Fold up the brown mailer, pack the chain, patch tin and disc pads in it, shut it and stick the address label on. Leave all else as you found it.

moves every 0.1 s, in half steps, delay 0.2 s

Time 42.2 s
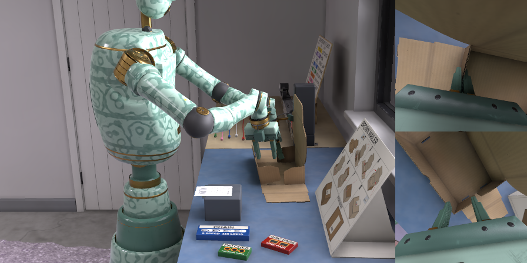C516 R555651680523596514585487450047e493600617 L576670730528596498494499400002e521613792

R511502487520556477500
R511502487521556476500
R510502489523556476500
R510502489522556478500
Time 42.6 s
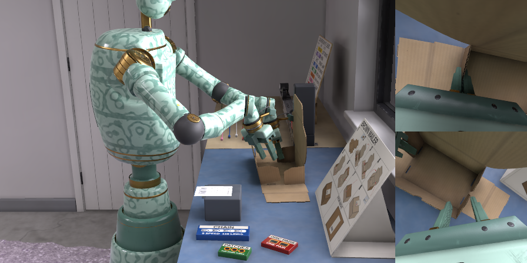C516 R557651677544589512554485417044e486605614 L576670730528596498494500400002e521613792

R510504489520554477500
R510502491518548479500
R506502494514536484500
R506502494510524491500
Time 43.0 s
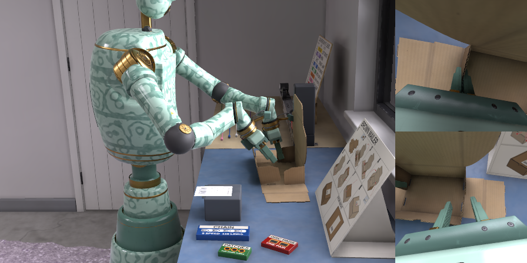C516 R558651675562578504514494401044e479612616 L576670730528596498494500400002e521613792

hold
hold
hold
R508514501500502500497
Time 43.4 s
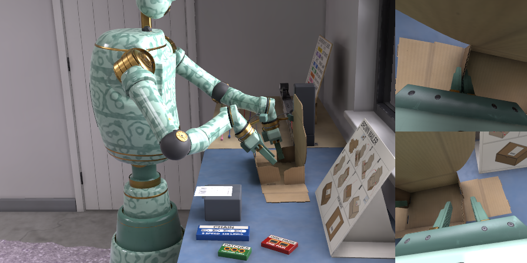C516 R559651674567574499499500400044e478615618 L576670730528596498494500400002e521613792

R519530500500502500495
R531546502500502500500
R539558503500504500500
R535558502
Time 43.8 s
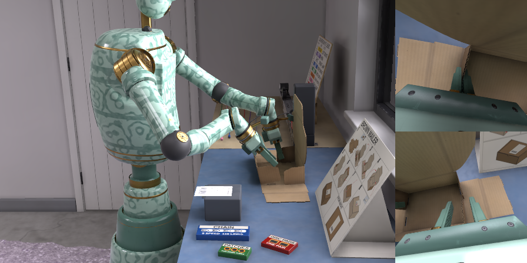C516 R562656674567574498498500400039e479617621 L576670730528596498494500400002e521613792

R527550501500502500500
R517540500
R513530500500500500493
R517520500
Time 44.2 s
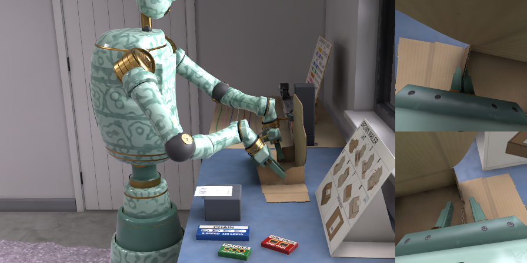C516 R569667674567574496495499400039e481620626 L576670730528596498494500400002e521613792

R522518499500500500493
R526516498
R523512500
R515510499
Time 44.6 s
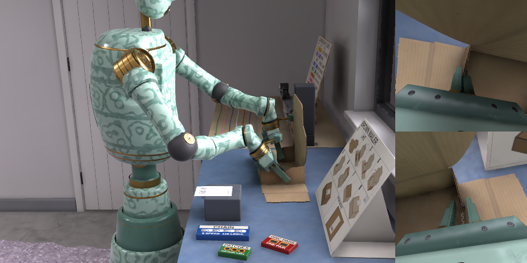C516 R573670674566575496495499400024e484619628 L576670730528596498494500400002e521613792

hold
hold
hold
R498506499
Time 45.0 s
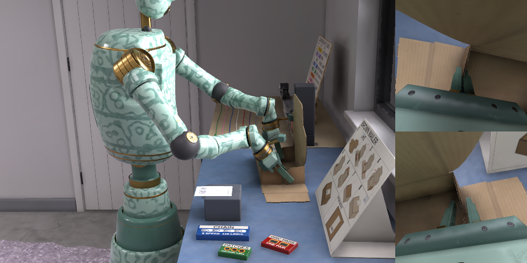C516 R575670674566575497495500400024e485619629 L576670730528596498494500400002e521613792

R492502499
R492502499
hold
L499512502501500509500
L504500501502500513500
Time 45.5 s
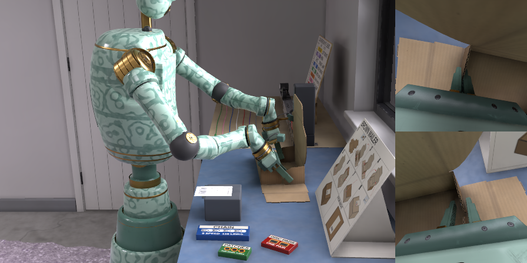C516 R574670674566575497495500400024e484619628 L576670730528596498494500400002e521613792

L506498500
R498504499501500498476
L499502502500498500500
L499502502
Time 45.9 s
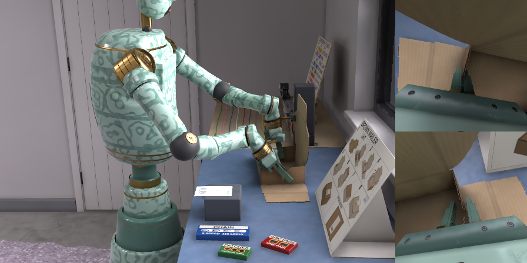C516 R574670674566575496495499400024e484619628 L576669730522598498493499400002e522612791

hold
hold
hold
L501502503500500500530
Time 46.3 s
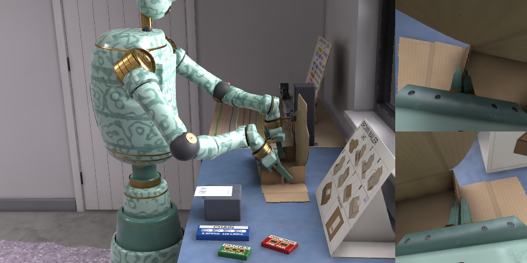C516 R574670674566575497495500400002e484619628 L576669730522598498494499400002e522612791

R498504499 L499498502
L493480502502498501500
R498502499 L485456501
L478438503500498500500
L475432504500498500500
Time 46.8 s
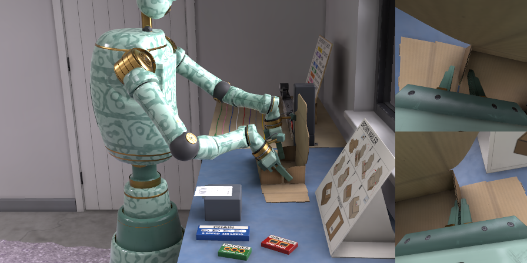C516 R574670674566575497495500400002e484619628 L575666731522598499494500400032e522611792

L482446504
L485466501502500501494
L472486507496506505500
L448500516490514511486
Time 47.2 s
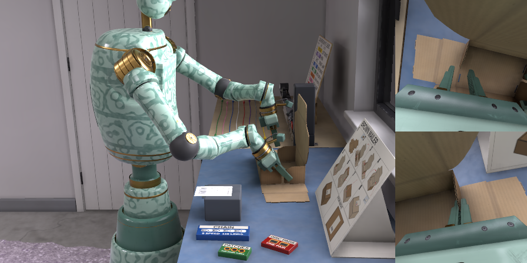C516 R574670674566575497495500400002e484619628 L571654731522597499495500400030e524609796

L418508529483524518500
L399512535480530523494
L402520534479522524500
L421530528481506523500
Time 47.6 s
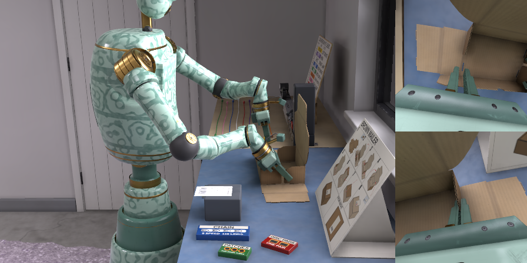C516 R574670674566575497495500400002e484619628 L558653736513598487483490402002e517612810

L461542520490484518500
L500548513495468513500
L535532510499474508500
L557512507
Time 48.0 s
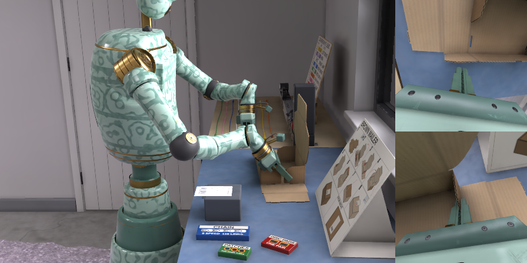C516 R574670674566575497495500400002e484619628 L545661741500597476487476404002e510616818

L563500494
L563498477
L550496458
L536496445
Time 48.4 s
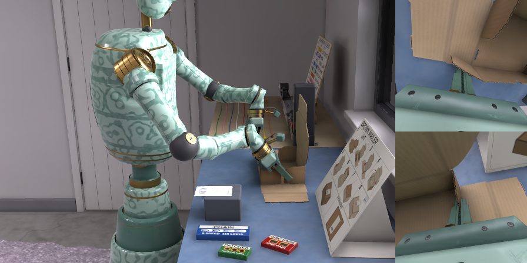C516 R574670674566575495494500400003e484620629 L557664741498597476496476403002e515615811

L513498437e514506441
L493500434
L477500443
L468500459
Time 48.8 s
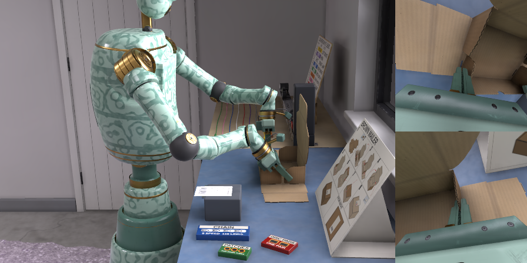C516 R574670674567575496495500400003e484620628 L562664729498597476496476403002e519615798

L464502471
L467502480
L479502488
hold
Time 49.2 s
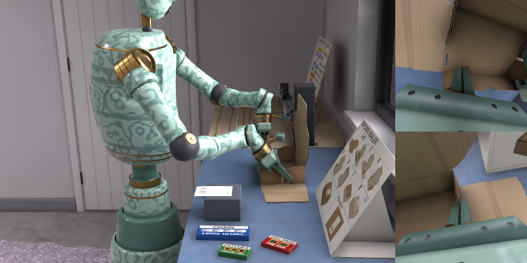C516 R574670674567574497495500400002e484619628 L556664721499597477496477403002e518617795

L496500499
hold
L502498501
L518486508498500499500
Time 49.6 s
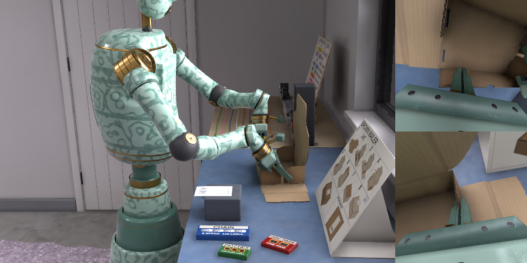C516 R574670674567574497496500400002e484619628 L554664720499597476496476403002e517617795

L533470520
L535446533491500501500
R501502498503500499500 L531430545485500501500
R501502498506500500500e501494492 L531444570485498501500
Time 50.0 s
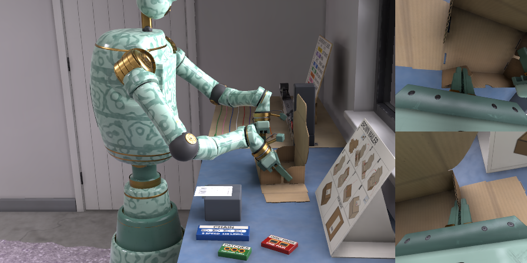C516 R574670674567574497496500400002e484619628 L559659722499597475496475403002e520614799

R501502498509500499500e499494489 L533472594489498502500
R501502498509500499500 L531492608491498501500
R501502498511500499500 L524502610491498501500e467496571
R499502497511502499500 L515512611493500502500e460498567
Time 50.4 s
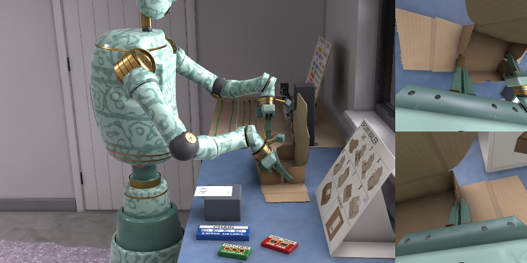C516 R574670674567574501496505400002e483618626 L566649739499594465497465407002e517610815

R499502497509502499500 L509524609496500501500e460498560
R499502497507500498500 L504534592e463502546
R500502500506500500500 L502544573500500500500
L501556547
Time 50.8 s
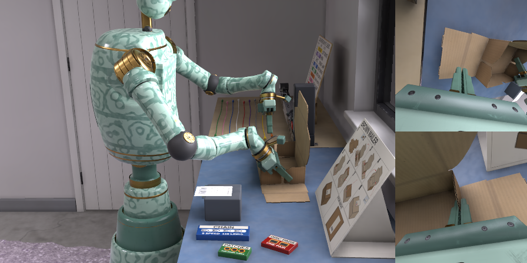C516 R574670673567574505495511401002e482618624 L569653763499592460498460408002e509610827

L501562522500500500500
L500550494
L500526477
L498494468503500499500
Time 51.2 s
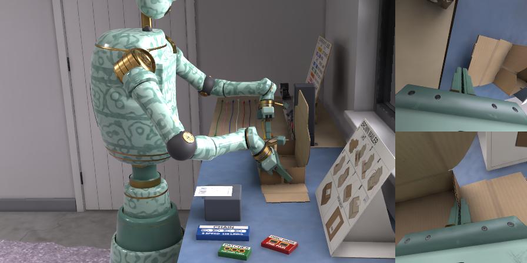C516 R574670673567574506495513401002e482618624 L569666772499591459498459409002e505614827

L498468470
L498450470503500499500
L499444466502500501500
R499502504503498499500 L498448457496500501500
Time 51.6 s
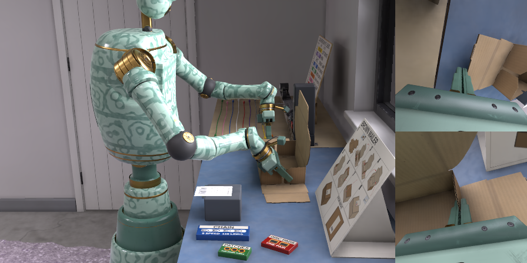C516 R574670673567574505495512401003e482618624 L569663766499592461497461408001e508612826

R499502504500498500500 L497454448489500501500
R498502506498498499500 L496460444485500501500
R498502506498500499500 L497466440482500502500
R498502506498500499500 L498470438485500501500e510512472
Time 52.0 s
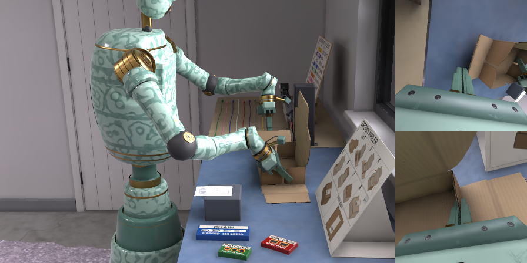C516 R574670673567574504495510401003e482618625 L569652757499590457497457410002e511610823

R498502506496498499500 L499476436487500500506
R498502506496498499500 L497484435492500499500
R498502506496498499500 L497492435496500501537
R498502506496500501500 L499510441503500499500
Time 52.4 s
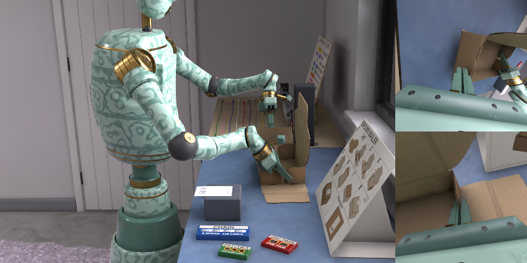C516 R574670673567574500495505400003e483618626 L568646744499586448498448414006e514612817

R498502506494500500500 L499524447509500499530
L499536455513500498500
R498502506498500499500 L500542462518500498500
R501502504498500499500 L502542469520498492500
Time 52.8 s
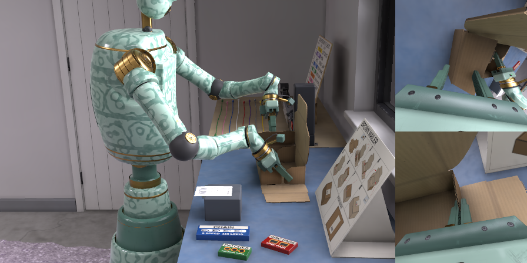C516 R574670673567574497495500400002e484619627 L568649731498587451497451413065e518614807

L507540475518498485496
L510536482520498479500
L513532494523498476494
L513526500524496474500
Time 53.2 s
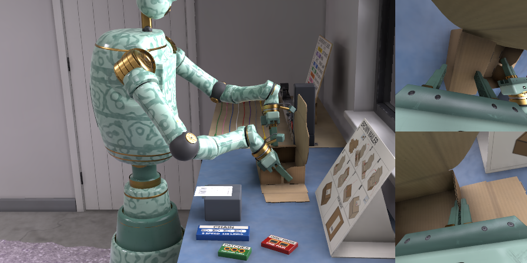C516 R574670674567574497495500400002e484619628 L569658725506593464495464407061e518615799

L512526502524494474492
L511524506524494474500
L511526506522494474490
L514528509517494470500
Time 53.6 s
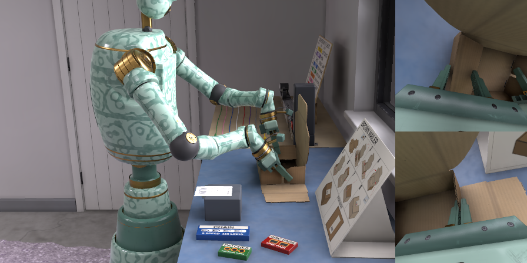C516 R574670674567574496495500400003e484619628 L571663725524595482493484402048e518616795

L514526507513494469492
L514520509510496472500
L510514508506496477480
L509508511504498482500
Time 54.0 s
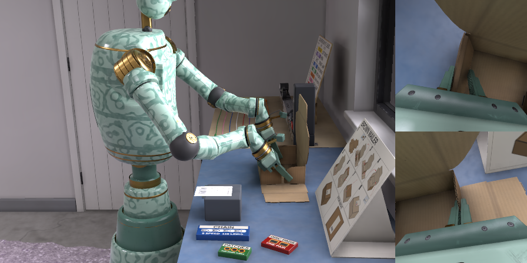C516 R574670674567574496494500400003e484619628 L574668727545589497496498400031e515620794

L507508511504498489490
L507510511505496491490
L506508513504494493491
L506508513504494495492
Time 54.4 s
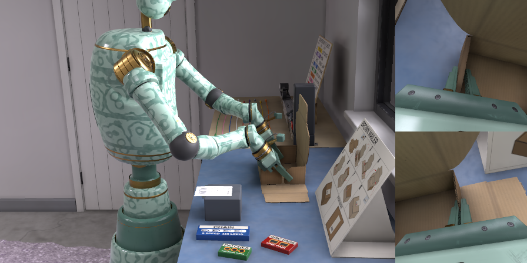C516 R574670673567574496494499400003e484619628 L575668728555583497496499400017e514621796

L504510506505494498497
L505520504504496499500
L503528503
L502530505
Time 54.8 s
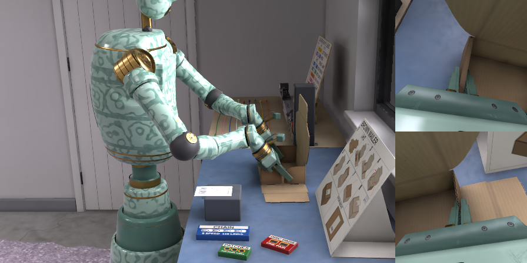C516 R574670673567574496494499400003e484619628 L576668730558582498496500400009e513621797

L502528505
hold
L502526505504494501510
L502532505503496503508
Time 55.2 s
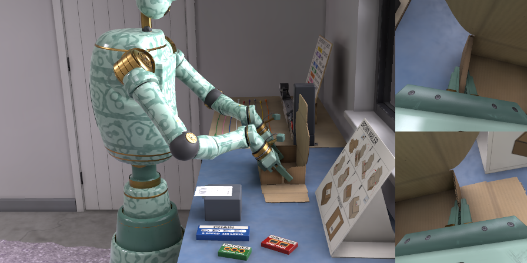C516 R574670673567574496494499400003e484619628 L576669729558581497496500400009e513621797

L505530504502498501500
L504528506501498498500
hold
L506526506
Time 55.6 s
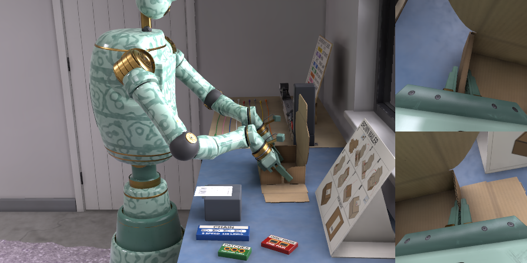C516 R574670673567574496494499400003e484619628 L575671729557582498496500400017e513621796

hold
hold
R499502504500498500530 L506522506499498496483
R496496505499498502500 L506518506
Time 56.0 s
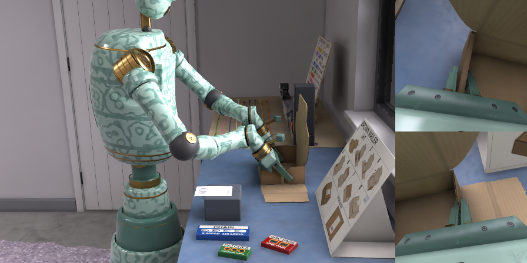C516 R574670673567574496494499400003e484619628 L575671729556583498496500400017e513621796

R487478502499498508500 L506514506
R477456499501498515500 L506510506
R466438499501498522500e510472476
R462430500500498523500
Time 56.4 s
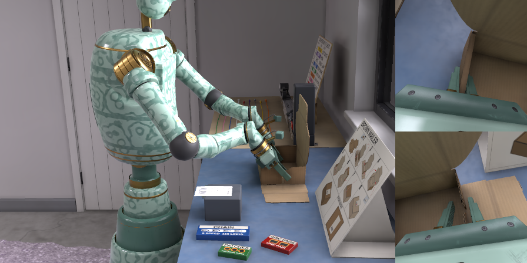C516 R570665674562578497495499400033e484618626 L575671729555583497496499400009e513621797

R470444500502498520500
R481464500502500513500 L504510506
R492484499499500508500 L494510504
L481510506
